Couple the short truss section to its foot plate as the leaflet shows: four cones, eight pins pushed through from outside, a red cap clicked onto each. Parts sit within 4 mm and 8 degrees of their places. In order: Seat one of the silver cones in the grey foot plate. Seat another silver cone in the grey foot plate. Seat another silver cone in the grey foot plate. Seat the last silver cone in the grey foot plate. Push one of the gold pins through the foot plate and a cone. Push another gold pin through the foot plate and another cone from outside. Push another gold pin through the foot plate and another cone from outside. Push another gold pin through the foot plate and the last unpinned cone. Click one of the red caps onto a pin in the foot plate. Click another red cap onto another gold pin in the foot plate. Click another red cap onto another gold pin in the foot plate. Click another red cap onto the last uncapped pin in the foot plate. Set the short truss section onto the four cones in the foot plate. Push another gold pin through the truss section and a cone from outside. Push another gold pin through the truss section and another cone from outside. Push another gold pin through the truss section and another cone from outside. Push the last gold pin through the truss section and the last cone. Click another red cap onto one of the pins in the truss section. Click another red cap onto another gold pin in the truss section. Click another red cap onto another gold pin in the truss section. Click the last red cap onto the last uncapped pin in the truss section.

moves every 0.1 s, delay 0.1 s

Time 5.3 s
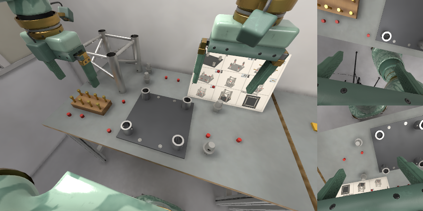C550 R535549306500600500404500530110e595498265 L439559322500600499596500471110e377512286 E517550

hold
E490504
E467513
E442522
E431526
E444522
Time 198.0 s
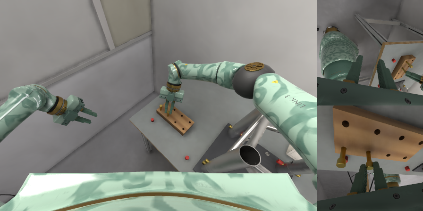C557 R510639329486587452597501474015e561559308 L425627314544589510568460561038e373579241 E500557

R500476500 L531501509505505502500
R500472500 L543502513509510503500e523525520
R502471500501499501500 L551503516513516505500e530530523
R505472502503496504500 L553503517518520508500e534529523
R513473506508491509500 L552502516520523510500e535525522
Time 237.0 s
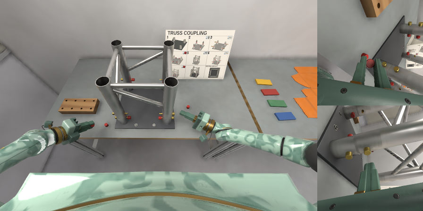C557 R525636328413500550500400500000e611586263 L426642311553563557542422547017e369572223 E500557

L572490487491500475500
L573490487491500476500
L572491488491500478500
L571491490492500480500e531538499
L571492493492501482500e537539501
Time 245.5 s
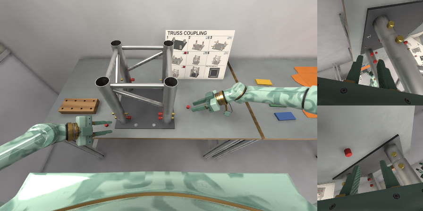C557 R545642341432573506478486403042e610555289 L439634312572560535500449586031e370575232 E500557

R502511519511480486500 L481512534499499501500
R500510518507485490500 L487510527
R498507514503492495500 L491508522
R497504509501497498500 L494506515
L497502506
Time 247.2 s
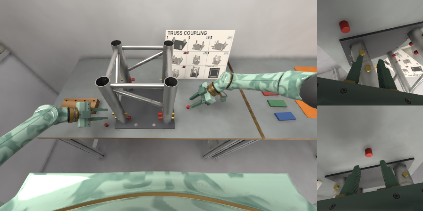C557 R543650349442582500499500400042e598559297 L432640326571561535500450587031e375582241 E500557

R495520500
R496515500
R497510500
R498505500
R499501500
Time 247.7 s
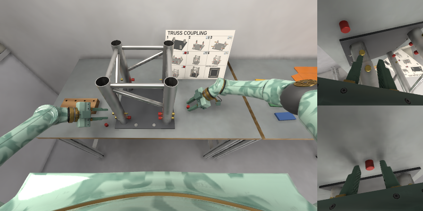C557 R541658349442582500500500400042e593565297 L432640326571561535500450587031e375582241 E500557

R500499500
R500499500500500500460
R500500500500500500460
R500500500500500500467
hold
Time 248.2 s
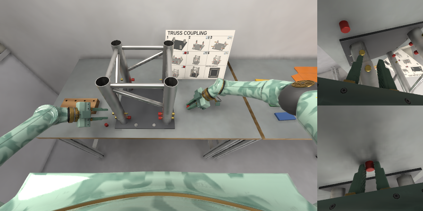C557 R541658349442582500500500400017e593565297 L432640326571561535500450587031e375582241 E500557

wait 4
R501500499
hold
hold
R500500500
hold
R500498500 L500500500500500500469
R500492500
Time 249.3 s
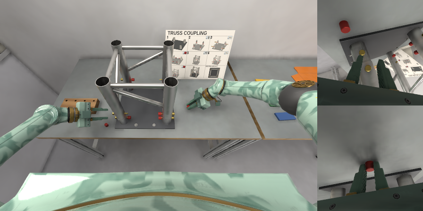C557 R542657349442582500500500400017e593565297 L432640326571561535500450587022e375582241 E500557

R501484499
R505479497500502500500 L500499499
R512477493499505502500
R523474486497511506500
R532473479495517510500
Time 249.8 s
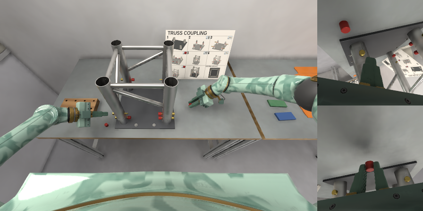C557 R545648347441581503494499400017e605556293 L432640326571561535500450587000e375582241 E500557

R533473476493523514500e548487459
R529475475492527518500e544493453
R521479476492528520500
R514482478492527521500
R506484480491526523500
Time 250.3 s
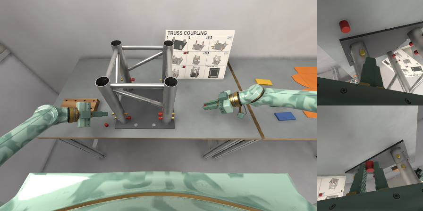C557 R559636335427564524454479414017e625554270 L432640326571561535500450587000e375582241 E500557

R499485480490526524500
R492487480490525525500
R484489481489523526500
R473493481488520526500
R462495480487517526500
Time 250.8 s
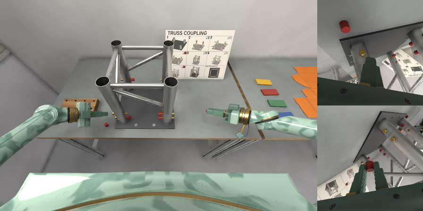C557 R555629325421537548440440447017e630562253 L432640326571561535500450587000e375582241 E500557

R450499480486512525500
R441501481486508523500
R439503485487505519500
R440504488488503516500
R446505491490501513500
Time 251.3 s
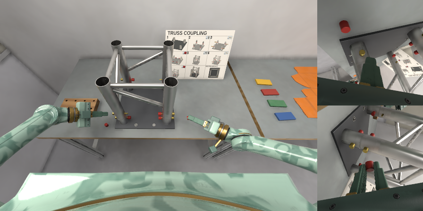C557 R527629315419517556464410475017e619583248 L432640326571561535500450587000e375582241 E500557

R452505493492501511500
R455505494493501509500
R455505495494501509500
R453506496494501509500
R453506497494501509500
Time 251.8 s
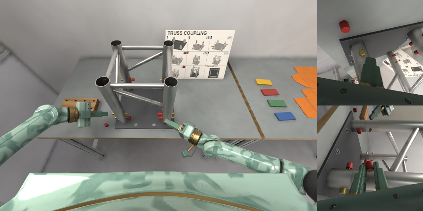C557 R498632312417508556484402490017e602600247 L432640326571561535500450587000e375582241 E500557

R454506498494501509500
R458506499494501508500
R461505500495501507500
R465505502497501506500
R473504509498501503500
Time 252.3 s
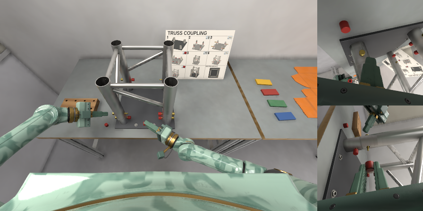C557 R476635312418500557499400499017e582609250 L432640326571561535500450587000e375582241 E500557

R480503518499501501500
R483503527
R482502530
R486502524
R491501516
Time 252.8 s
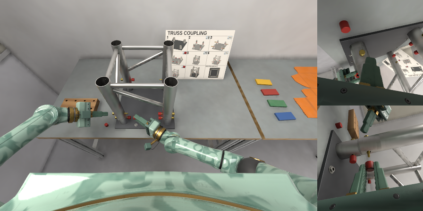C557 R467636324418499558500400499017e570608261 L432640326571561535500450587000e375582241 E500557

R496501507
hold
hold
R501499500
R500499500 L501500500
R496499500500500501500 L505499500
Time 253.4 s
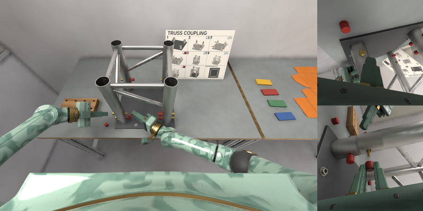C557 R465637327418500558500400500017e569608263 L432640326571561535500450587000e375582241 E500557

R492498499 L509498500500501501500
R491499499 L510498500
R491500500 L510498500
R491499500 L509499500
R493499500 L508499500
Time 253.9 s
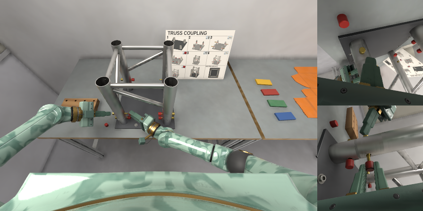C557 R461636327418499558501400500017e564608263 L436639326571562535501450587000e376583242 E500557

R496500500499500500500 L507500500
L507501500
hold
hold
hold
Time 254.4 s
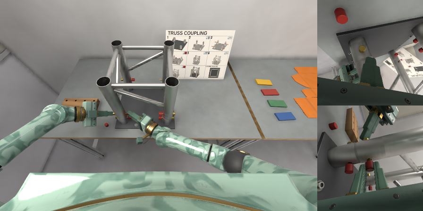C557 R459636327418500558501400501017e564608263 L438640326570562535501450587000e376584243 E500557

hold
R498499499 L505500500
R496499500 L506500500
R495500501 L508500500
R493500501 L509500500
R491499501
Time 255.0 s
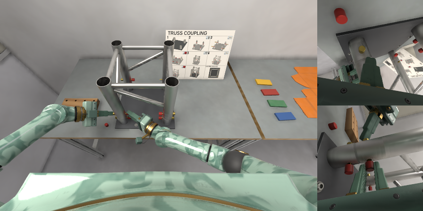C557 R458636327419500558501400500017e562608263 L438640327569563535501450587000e376584243 E500557

R490499502500500500500
R490499502
R491499501
R495499499 L507500499
R499499498 L504499498
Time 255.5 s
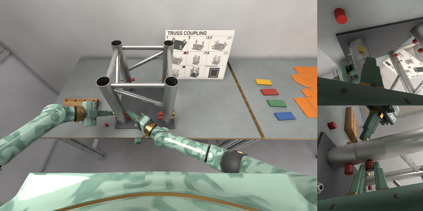C557 R458636327419499559501400500017e562609263 L438640327569563535501450587000e376583243 E500557

R501499498 L501498498
R503499497 L497498499
L494499499
L493500499
hold
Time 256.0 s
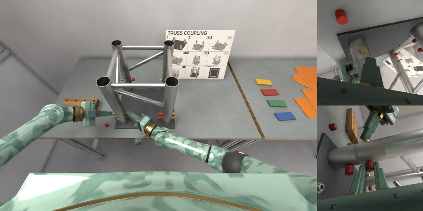C557 R459636326419500558501400501017e563609262 L436639326571562535501450587000e376583242 E500557

L499499500
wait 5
L501499499
hold
hold
hold
R503500500500500500514
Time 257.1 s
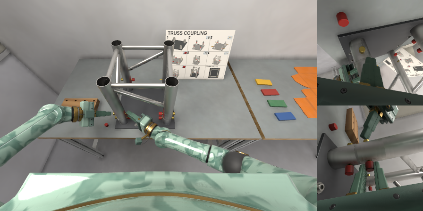C557 R458636326419500558500400500017e563609262 L436639326571562535501450587000e376583242 E500557

hold
L501500500
hold
R505499499 L496500500500500500540
R512499498 L487499499500500500540
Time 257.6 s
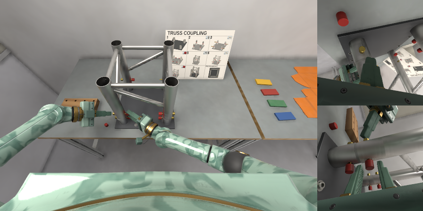C557 R460636326419500558500400501031e564609262 L436639326571562535501450587010e376583242 E500557

R519500493500499500500 L482500498503501505532
R522498485 L482502496508502514500
R523498477 L487504493512505522500
R521497471 L492504490513508527500e491486494
R519496473 L495505489511510529500e495493496
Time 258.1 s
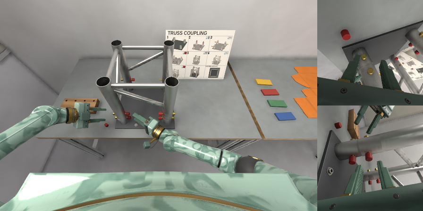C557 R470636319418500557500400501031e576609254 L428640324557572539519442579042e371576239 E500557

R519496480 L496506489510511531500e499500497
R524496489 L495506490509511533500e504508497
R532494496 L495505492509510535500e510516498
R540492500 L495505493508508536500
R545491502500501500500 L496505493506507537500
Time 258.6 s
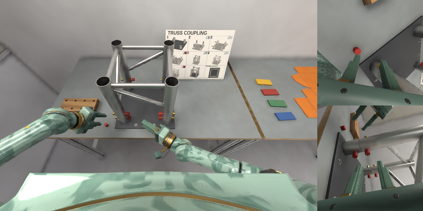C557 R484633312418500558500400501031e591606249 L425643319518587546565455561042e374581238 E500557

R546491503500502500500 L497506494504507536500
R546490503500503500500 L500507494501506534500
R545490504499503500500 L503508496499505527500
R544491504498504499500 L507509499499503517500
R547491505497506499500e531474493 L506508500499501508500
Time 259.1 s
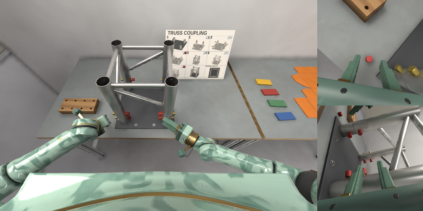C557 R510628314421503562499400503031e609595246 L426647316474582550587497550042e387595240 E500557

R555490505495507498500e534468489
R561488507494509497500e534464485
R563488507495511496500
R561490508498513498500 L500500500
R558492509504514501500
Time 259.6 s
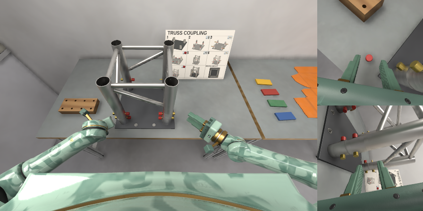C557 R542623317434512574495401512031e626576239 L426648316472582550587500550042e389597241 E500557

R547496511509513502500
R534503513510512503500
R519511520507510503500
R505519530504507501500
R491522540501504500500
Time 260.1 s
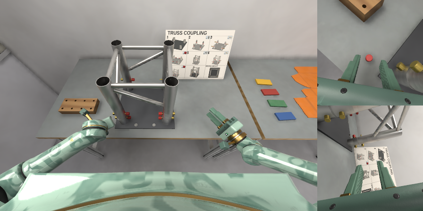C557 R557625325448501585500400501031e624580238 L426648316472582550587500550042e389597241 E500557

R481523548500502500500
R478520546
R479515538
R483511529499501500500
R487507522
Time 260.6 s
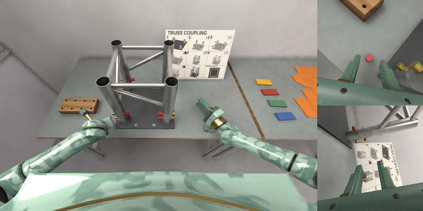C557 R548634347450499586500400500031e609593252 L426648316472582550587500550042e389597241 E500557

R491504514
R496502506
R499501501
hold
hold
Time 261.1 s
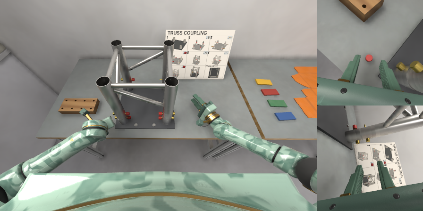C557 R545636352450500587500400500031e606594255 L426648316472582550587500550042e389597241 E500557

hold
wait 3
L497507504
L496515507
L496519507
L497518506
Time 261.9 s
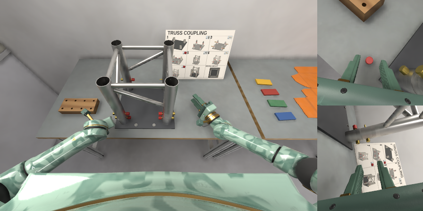C557 R545636352450500587500400500031e606594255 L425653319471582550587500550042e390597242 E500557

L497515504500501500500
L498510502
hold
L501500500500500500500
hold
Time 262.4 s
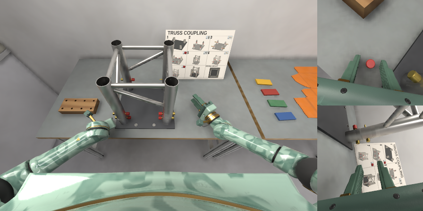C557 R545636352450500587500400500031e606594255 L424658320472582550587500549042e390598243 E500557

L500500500500500500460
L500500500500500500460
L500500500500500500467
hold
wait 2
R491499501500499500469 L500491499e496497502
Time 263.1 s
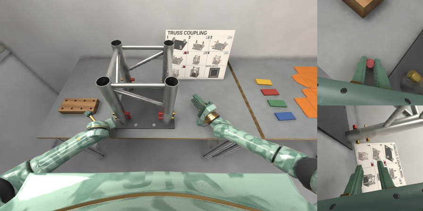C557 R545636352450500587500400500031e606594255 L424658320472582550587500549017e390598243 E500557

R480498504500497500500 L499481499e494495502
R467498506500493500500 L499470500e493494501
R462499508500490500500 L497463500e493493500
R468501507500492500500 L494456501501500499500e489490501
R479501505500495500500 L491452502501500496500e483484501
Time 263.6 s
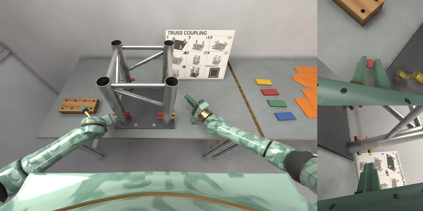C557 R531636355441500581501400500000e600596263 L424644320472582550587500549017e386594243 E500557

R491501502 L484450505499501491500e473472503
R497500500 L479451509496503486500
L478460511493503480500
L479469510491502477500
L480478509497501476500
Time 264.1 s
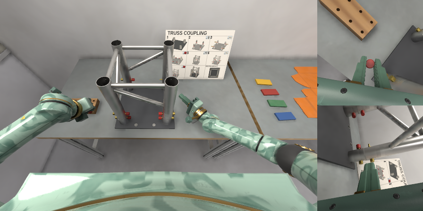C557 R527636355439500579501400500000e598596264 L415621324494589545586482548017e370574244 E500557

L481484507506500477500
L484491503513500482500
L486496500516500486500
L486503496516500488500
L483509491516500489500
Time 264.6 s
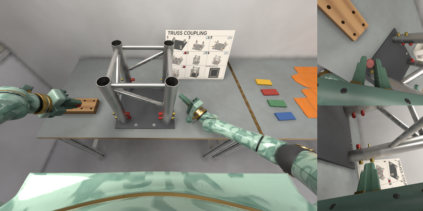C557 R528636355439500579500400500000e599596264 L407616326525578557575447540017e364562227 E500557

R500499500 L483514489514500490500
L488518490509501491500
L494518496504501494500
L500513502502500497500
L503506504
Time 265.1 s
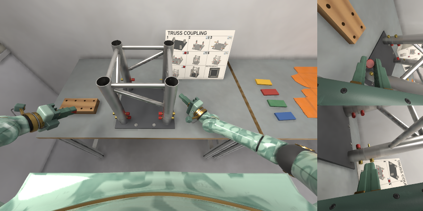C557 R528636356439500579500400500000e599596264 L401624322537563569566430529017e368567217 E500557

hold
hold
hold
B501501498
B505504494
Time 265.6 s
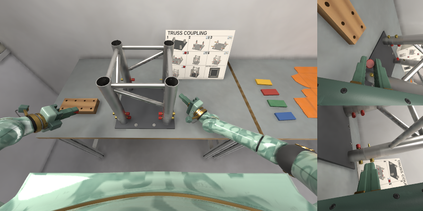C557 R528636356439500579500400500000e598596265 L402625323537562569565430528017e368568217 E500557

B511508487
B517511480
B523515474
B527518469
B529520466
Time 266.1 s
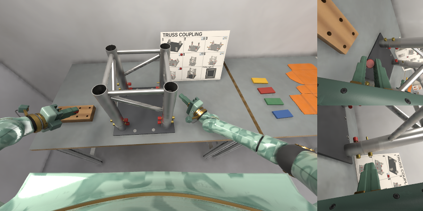C557 R528636356439500579500400500000e599596264 L402625323537562569565430528017e369568214 E500557

B531520464
B532521463
B531521464
B528519467
B526517470
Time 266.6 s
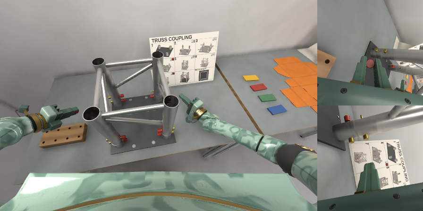C557 R528636355439500579500400500000e599596264 L402625323537562569565430528017e368568217 E500557

B521514476
B515510483
B510506489
hold
hold
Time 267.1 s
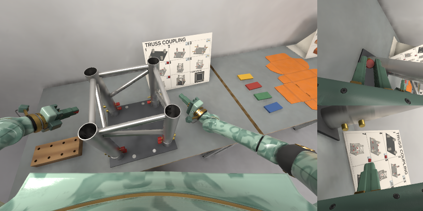C557 R528636355439500579500400500000e599596264 L402625323537562569565430528017e368568217 E500557

hold
hold
hold
hold
hold
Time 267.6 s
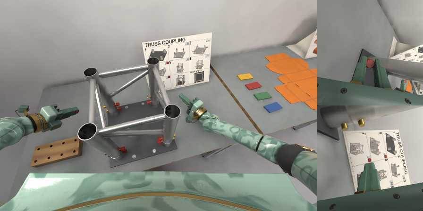C557 R528636356439500579500400500000e599596264 L402625323537562569565430528017e368568217 E500557

R494499501 L507498497500500496500
R487498503500498500500 L515497495500501491500
R476498504499495499500 L522498493498502483500
R468499505499493499500 L527500492497503476500
R466500506500492500500 L529507491496505471500
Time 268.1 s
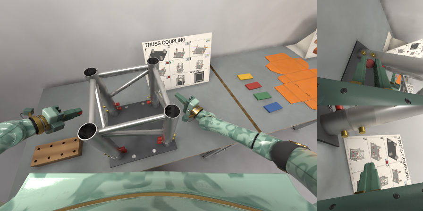C557 R518636357434501575500400501000e594596269 L410624320551554566548418530017e370571216 E500557

R470499505501493500500 L529513489496507469500
R479500503500495500500 L528521487496510469500
R487501501500498500500 L528526487496512471500
R495501501 L526526492496510478500
L524522497497506486500e524526516
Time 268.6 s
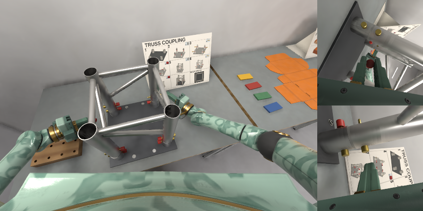C557 R508636359429500571500400500000e588596275 L425635314582523552506406532017e385593220 E500557

R500499500 L522515503498502493500e524521508
L522508508499499498500e519516505
L522503512499497500500
L522502513500496501500
L522501513500496501500
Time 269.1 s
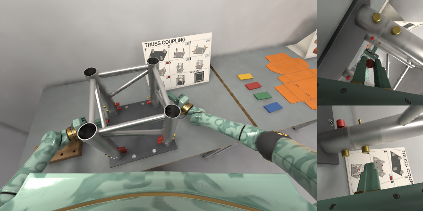C557 R508636359429500571500400500000e588596275 L437640319582519553500406534017e395601223 E500557

L521502512500496500500
L521502513500496500500
L522502513500496500500
L522501512500496500500
L522501512500496500500
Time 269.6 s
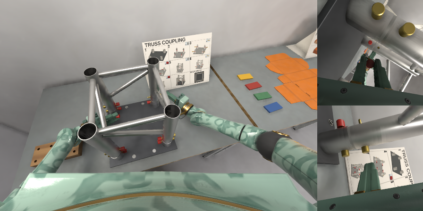C557 R508636359429500571500400500000e588596275 L449641325579519559498406534017e402605226 E500557

L521501513500496500500
L522502513499497500500
L521502513499497500500
L522502513500496500500
L522502512500496500500
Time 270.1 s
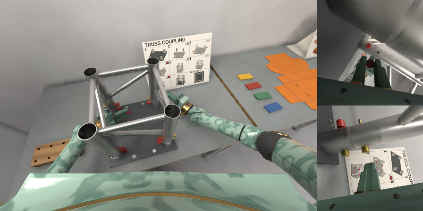C557 R508636359429500571500400500000e588596275 L460642333575519564495406534017e409609230 E500557

L522502512500496500500
L521502513500496500500
L521501513500496501500
L520499514500496501500
L518496516500496500500
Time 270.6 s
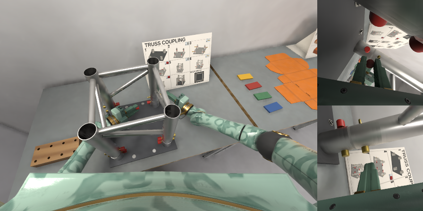C557 R508636359429500571500400500000e587596275 L473643341569519569493406533017e417612235 E500557

L513491518500496500500
L509487519500496500500
L504487516500496500500
L501490512500497500500
L501494506
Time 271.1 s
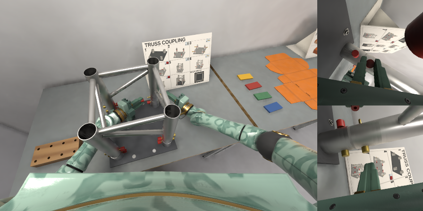C557 R508636359429500571500400500000e588596275 L476638349565519573491406533017e418612242 E500557

hold
L500499499
hold
R499500499 L500500500
R496501499 L503501501
R493501498 L507501503499500499500
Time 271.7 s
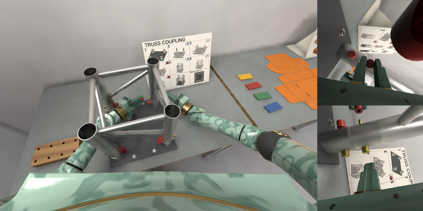C557 R507636359429500570500400500000e587596275 L477638350565519573491406533017e419611242 E500557

R491501498 L508501503
R491500498 L508501502
R492500498 L507500502
R492499497 L507499502
R493500498 L506500501
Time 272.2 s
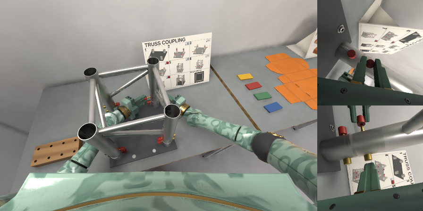C557 R503636358429500571500400500000e584598274 L481638351565520573491406533017e421612244 E500557

R494500499 L505500501
R495500499 L503500500
hold
hold
L500499500
